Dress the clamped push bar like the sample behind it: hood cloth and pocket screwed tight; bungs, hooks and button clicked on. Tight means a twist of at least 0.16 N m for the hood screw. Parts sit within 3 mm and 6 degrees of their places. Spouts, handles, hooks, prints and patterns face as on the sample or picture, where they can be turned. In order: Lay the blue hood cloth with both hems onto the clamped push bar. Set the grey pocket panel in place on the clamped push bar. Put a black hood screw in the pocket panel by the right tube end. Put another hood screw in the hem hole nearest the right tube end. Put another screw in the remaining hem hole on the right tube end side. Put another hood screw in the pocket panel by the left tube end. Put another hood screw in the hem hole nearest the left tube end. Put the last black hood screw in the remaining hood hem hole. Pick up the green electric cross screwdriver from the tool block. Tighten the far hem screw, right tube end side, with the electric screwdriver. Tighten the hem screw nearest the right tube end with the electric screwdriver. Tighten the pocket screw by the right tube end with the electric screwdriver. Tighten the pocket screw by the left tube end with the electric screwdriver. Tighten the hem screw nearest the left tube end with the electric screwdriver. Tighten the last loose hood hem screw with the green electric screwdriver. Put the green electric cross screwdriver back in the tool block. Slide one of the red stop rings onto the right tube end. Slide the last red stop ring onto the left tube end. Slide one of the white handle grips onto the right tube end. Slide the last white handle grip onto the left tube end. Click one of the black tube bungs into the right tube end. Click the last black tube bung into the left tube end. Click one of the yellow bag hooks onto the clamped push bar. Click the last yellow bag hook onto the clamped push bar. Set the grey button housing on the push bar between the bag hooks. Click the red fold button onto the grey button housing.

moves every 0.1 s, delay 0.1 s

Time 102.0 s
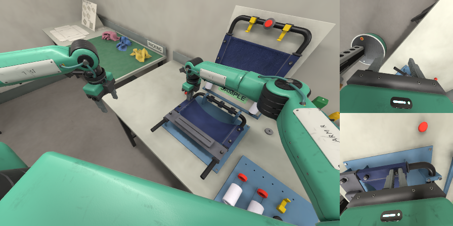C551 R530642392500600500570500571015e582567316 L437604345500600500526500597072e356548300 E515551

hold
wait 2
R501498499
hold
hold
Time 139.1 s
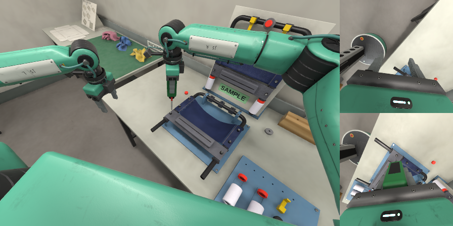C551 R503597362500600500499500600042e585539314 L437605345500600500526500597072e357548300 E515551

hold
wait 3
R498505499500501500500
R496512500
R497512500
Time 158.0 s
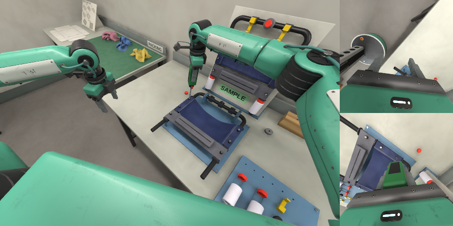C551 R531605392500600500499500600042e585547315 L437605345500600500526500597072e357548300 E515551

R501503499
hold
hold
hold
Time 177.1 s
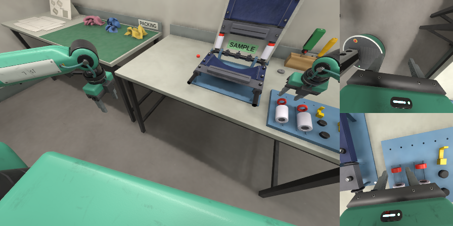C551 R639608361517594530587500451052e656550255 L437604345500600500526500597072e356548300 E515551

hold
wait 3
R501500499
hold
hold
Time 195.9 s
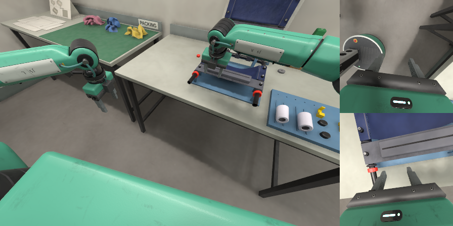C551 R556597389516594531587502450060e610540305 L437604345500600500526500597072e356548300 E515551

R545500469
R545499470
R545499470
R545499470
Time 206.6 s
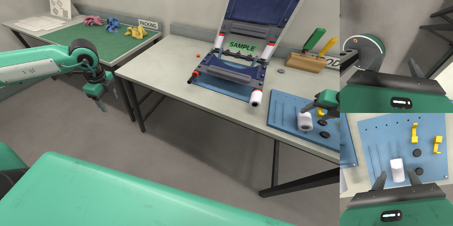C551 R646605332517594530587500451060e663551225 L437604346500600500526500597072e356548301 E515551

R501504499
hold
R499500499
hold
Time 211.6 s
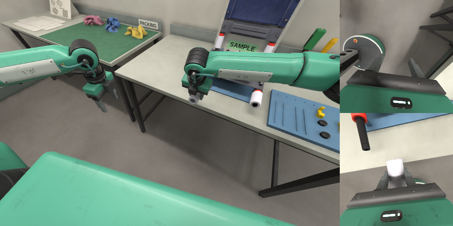C551 R530608363517594529587500450041e605544308 L437604345500600500526500597072e356548300 E515551

R478499523
R487500516
R496502510
R501503506500500501500
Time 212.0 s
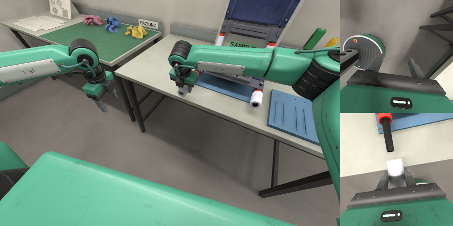C551 R519608374517594530587500450041e592545313 L437604345500600500526500597072e357548300 E515551

R502502503
R502501501500500500500
hold
hold
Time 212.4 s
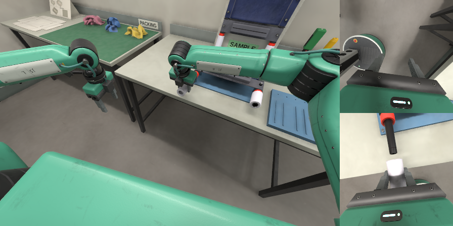C551 R519609376517594530587500450041e591546314 L437604345500600500526500597072e356548300 E515551

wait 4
R502498498
hold
R501499499
hold
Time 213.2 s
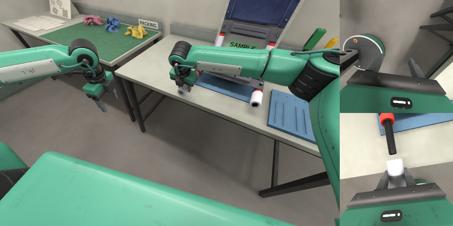C551 R519609376517594530587500450041e592546313 L437604345500600500526500597072e356548300 E515551

hold
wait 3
R504500504
R507502509
R507501510
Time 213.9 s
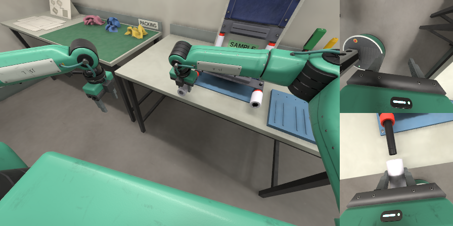C551 R520610377517594530587500450041e592547314 L437604345500600500526500597072e356548300 E515551

R508499511
R511499517
R516501525
R517500527
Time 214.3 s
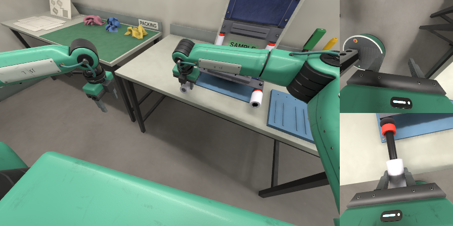C551 R524610383517594530587500450041e592547314 L437604345500600500526500597072e357548300 E515551

R517500526
R514500520
R510500514
R506500507
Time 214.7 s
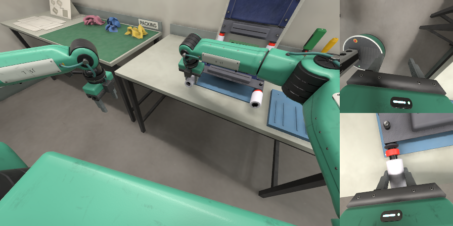C551 R530610394517594530587500450041e590549314 L437604345500600500526500597072e356548300 E515551

hold
R501500499
hold
R501500499500500500519
hold
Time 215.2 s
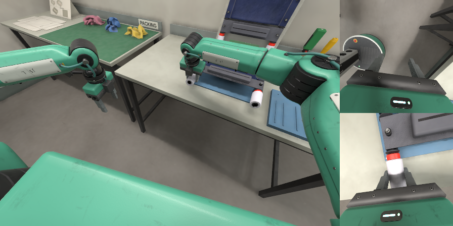C551 R531610397517594530587500450041e589549315 L437604345500600500526500597072e356548300 E515551

R500498498
R500497498
hold
hold
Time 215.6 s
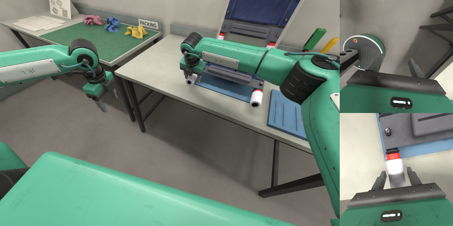C551 R531610396517594530587500450060e589549314 L437604345500600500526500597072e356548300 E515551

hold
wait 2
R499489495
R498477492500500501482
R506468487499503503500
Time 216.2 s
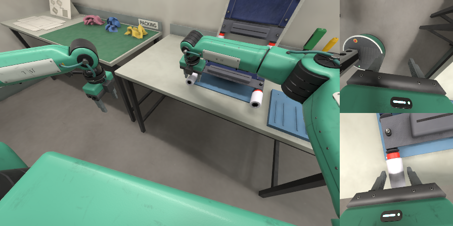C551 R531605395516594530587501450054e590547314 L437604345500600500526500597072e356548300 E515551

R517465482497506505500
R531475477496507507500
R540489473495508508500
R545497472495509508500
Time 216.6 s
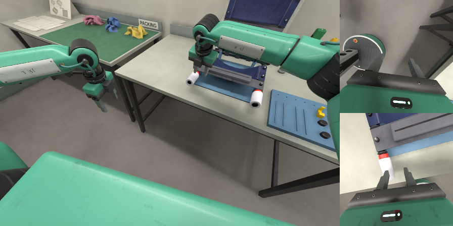C551 R540595387511596524582505443042e600542310 L437604345500600500526500597072e357548300 E515551

R546500471495509508500
R545501471495509508500e544505473
R545501471495509508500e541506472
R545501472495509508500e539506469
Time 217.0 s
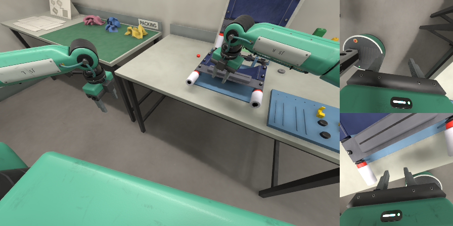C551 R560595375502599516572510431042e621544299 L437604345500600500526500597072e356548300 E515551

R545501472495509508500e537508467
R545500472495509508500
R545500472495509508500
R544501472495509508500
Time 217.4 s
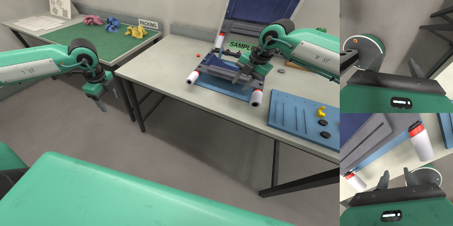C551 R582595362490599509559513420042e642548280 L437604345500600500526500597072e356548300 E515551

R544500472495509508500
R544500471495508508500
R544500472495508508500
R544500472495509508500
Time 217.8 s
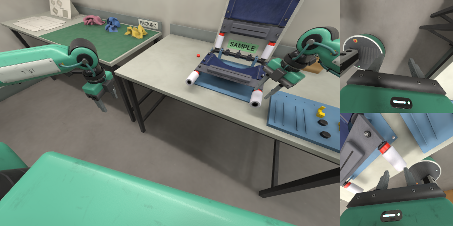C551 R602596350478598504546514412042e653552262 L437604345500600500526500597072e356548300 E515551

R544500473495509508500e515502466
R544500473495508508500
R543500473495508508500
R543500473495509508500
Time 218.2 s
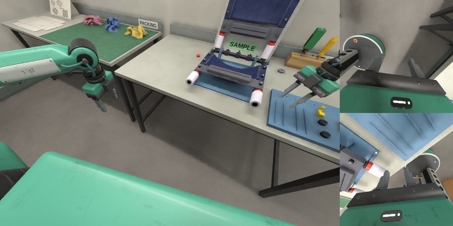C551 R622596338466594500532512406042e659554246 L437604345500600500526500597072e356548300 E515551

R544499473495509508500
R543499473495508508500
R543500473495509508500
R542505474495509507500
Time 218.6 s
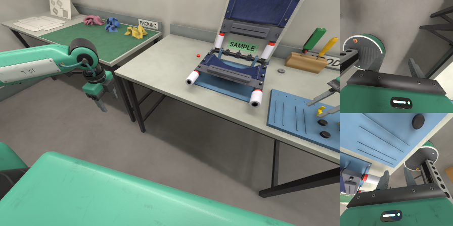C551 R639596328456590499519508402042e661556236 L437604345500600500526500597072e356548300 E515551

R540511475495509508500
R532519480496508507500
R525525485496507506500
R516523490497505504500
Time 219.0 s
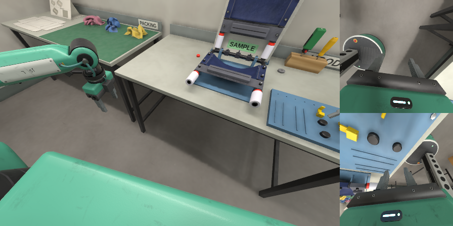C551 R657604318444583499504502400042e663559228 L437603346500600500526500597072e356548301 E515551

R509518493499503502500
R503511496500502501500
R501506498
R500503500
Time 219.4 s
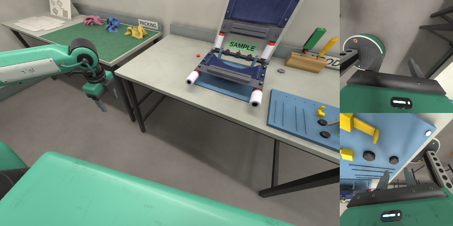C551 R659610316442582500500500400042e663561226 L437604346500600500526500597072e356548301 E515551

R499502500
hold
hold
hold
hold
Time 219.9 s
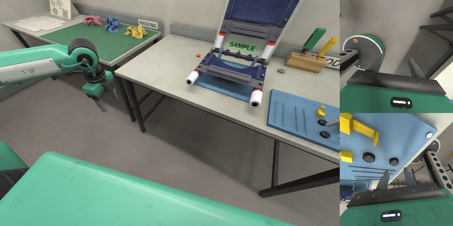C551 R659611316443582500500501400042e663561227 L437604346500600500526500597072e356548301 E515551

hold
R498499500
hold
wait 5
R500507500499500500500e500498507
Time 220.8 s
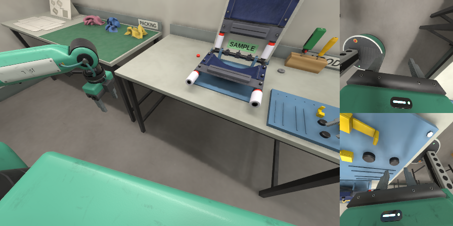C551 R659611317443582500500501400042e663561227 L437604346500600500526500597072e356548301 E515551

R500515501
R500516501
R500514500
R500508499
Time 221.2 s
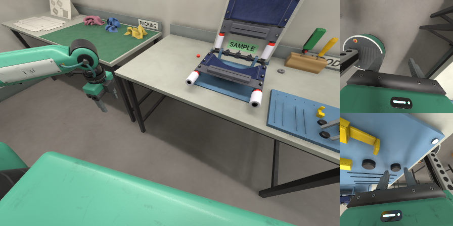C551 R659618317442582499500500400042e662562228 L437604346500600500526500597072e356548301 E515551

hold
hold
R499498499500499500460
R499499500500499500460
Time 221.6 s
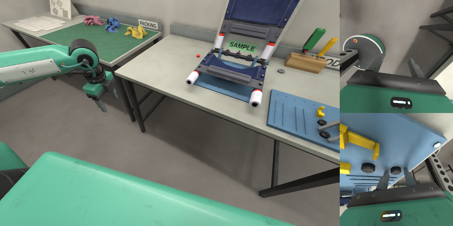C551 R659619317442582499501499400030e662562228 L437604346500600500526500597072e356548301 E515551

R499499500500500500470
hold
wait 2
R499488499
R496478500501499498500
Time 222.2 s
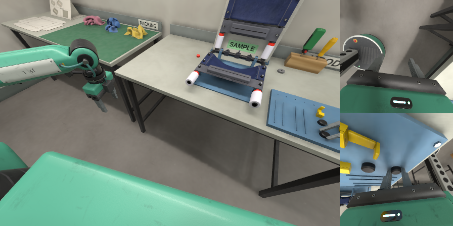C551 R659619317442582499501499400028e662562229 L437604346500600500526500597072e356548301 E515551

R486476503506494490500
R473480506510490482500
R465486509512488479500
R461492511513487478500
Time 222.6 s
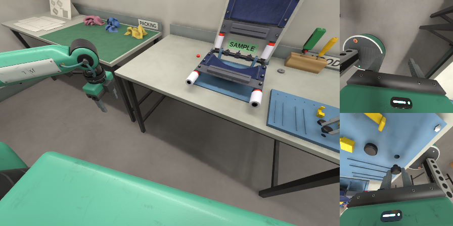C551 R653611319455589502510507401028e663559225 L437604345500600500526500597072e356548301 E515551

R461495512513487478500
R460495512513487478500
R460494511513487479500
R460493512513487478500e498496515
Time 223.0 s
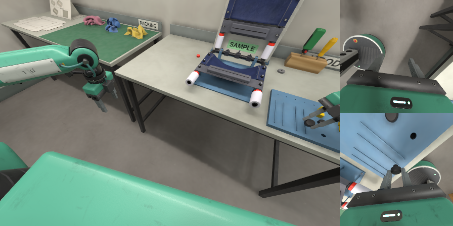C551 R636608324486598515534519408028e663558224 L437604346500600500526500597072e356548301 E515551

R460493513513488478500e498495522
R459493513513488478500e497498528
R460492513513487478500e496498531
R459491512513487478500e492498539
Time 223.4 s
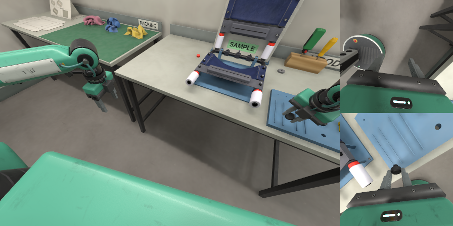C551 R616605330517591537561520423028e662556236 L437604346500600500526500597072e356548301 E515551

R459490513513487478500e490500543
R460493513513487478500e487502546
R466501511512488480500e485505542
R473509509511490482500e486507537
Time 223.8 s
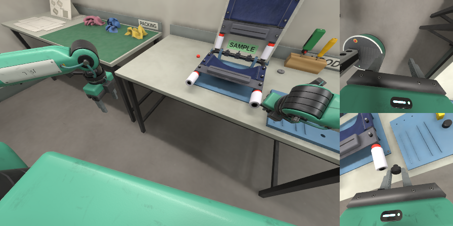C551 R599602335534575557578511439028e658557251 L437605346500600500526500597072e356548301 E515551

R482513507508492486500
R490512505505495491500
R496509503503497496500
R501506503
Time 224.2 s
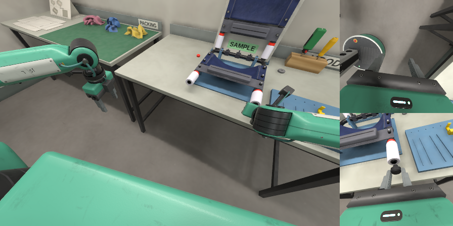C551 R590606339540559570586501450028e653559263 L437604345500600500526500597072e356548300 E515551

R502503502
R501502501500500499500
hold
hold
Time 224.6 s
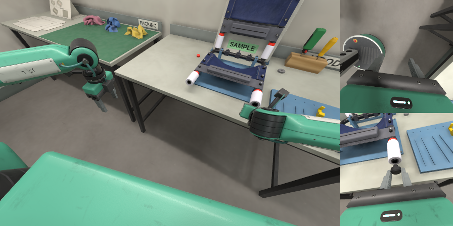C551 R590609340540558571587499451028e652561264 L437604345500600500526500597072e356548300 E515551

R501499499
hold
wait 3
R501500498
hold
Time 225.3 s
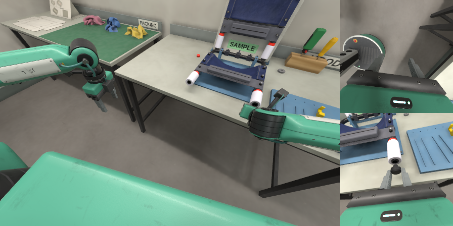C551 R591609340540558571587499451028e653561263 L437604345500600500526500597072e356548300 E515551

hold
hold
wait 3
R502500505
R505500510500501501500
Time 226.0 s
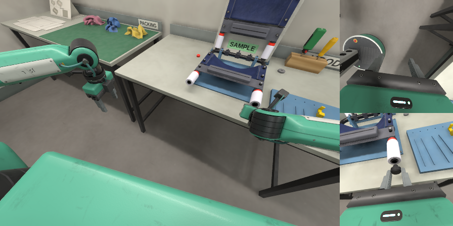C551 R591609341541558571587499451028e653561263 L437604345500600500526500597072e356548301 E515551

R506500511
R506499511
R508499512
R510500515
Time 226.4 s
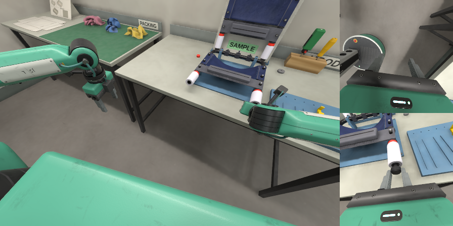C551 R593609345540559570587500450028e653561265 L437604346500600500526500597072e357548302 E515551

R512502518
R511502517
R511502517
hold
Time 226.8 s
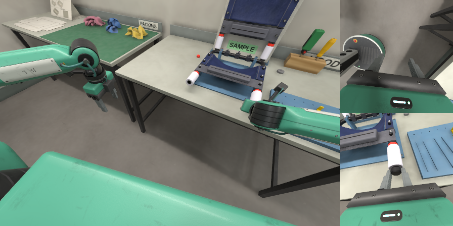C551 R595609348540560569587500450028e653561265 L437604346500600500526500597072e357548302 E515551

hold
hold
R506500509e501496500
R503499505
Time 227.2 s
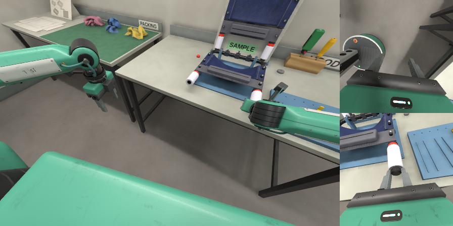C551 R594609348540560570587500450028e653560265 L437604346500600500526500597072e357548302 E515551

R501499501
R499498499
R499498499
R499498499
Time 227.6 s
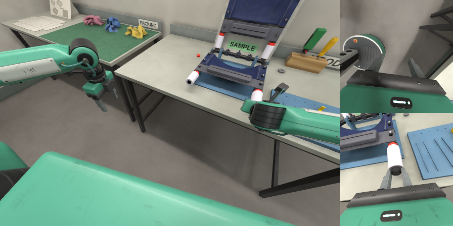C551 R594608346541559570586500450028e652560264 L437604346500600500526500597072e356548301 E515551

hold
hold
R500498499501499500514
R500498500
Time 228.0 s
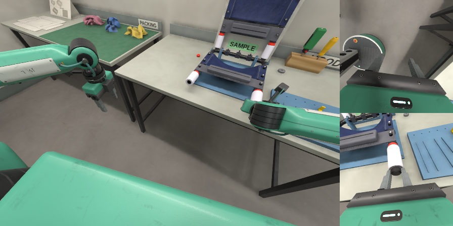C551 R594608346540559570587500450042e653560263 L437603345500600500526500597072e356548300 E515551

hold
hold
hold
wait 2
R496493491
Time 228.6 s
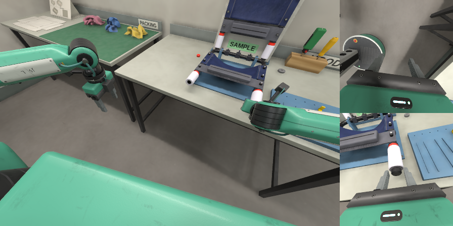C551 R594608347540558571587500450042e653560263 L437603345500600500526500597072e356548300 E515551

R492484484499502502500
R494471485495506509500
R500465489491509516500e503480492 Le501499502
R517476491489511520500e509484478
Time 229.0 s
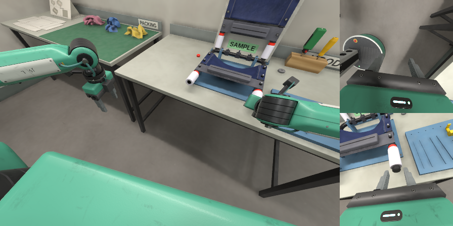C551 R592599341538566565583506445042e653557263 L437604345500600500526500597072e356548300 E515551

R534492492487513522500 Le502498502
R545504492487513523500
R549509492487513523500
R549512492487513523500
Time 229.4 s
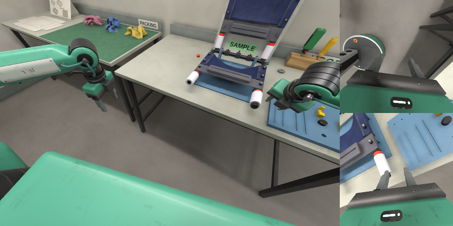C551 R610598338520589541564519426042e660554245 L437604346500600500526500597072e356548301 E515551

R548511492488512523500
R548510492488512522500
R548509492487513522500
R548509493487513522500
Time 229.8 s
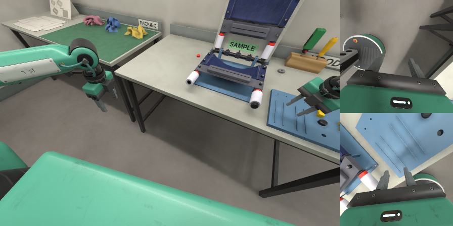C551 R632602335494598521540521411042e662557234 L437604346500600500526500597072e356548301 E515551

R547508493487513522500
R547507493487513522500e499502508
R546507494488512522500
R544506495489512521500
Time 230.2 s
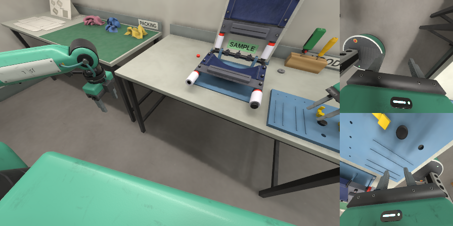C551 R650606333466594507518514403042e662559235 L437604346500600500526500597072e356548300 E515551

R539505496490511518500
R530505497492508513500
R519505497494505508500
R509506498497503504500
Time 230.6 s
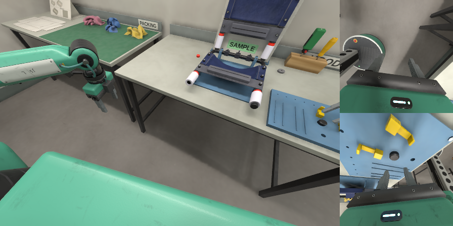C551 R666609332444583501502502400042e660561244 L437604345500600500526500597072e356548300 E515551

R504506499
R501504499
hold
R499500500
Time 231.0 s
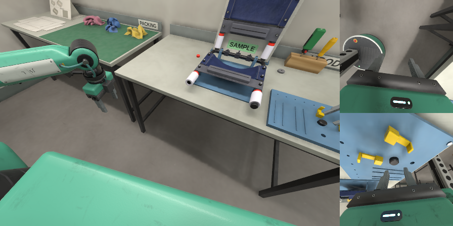C551 R668612332442582500500501400042e659563247 L437604345500600500526500597072e356548300 E515551

R499500500500500500500
hold
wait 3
R499498499
hold
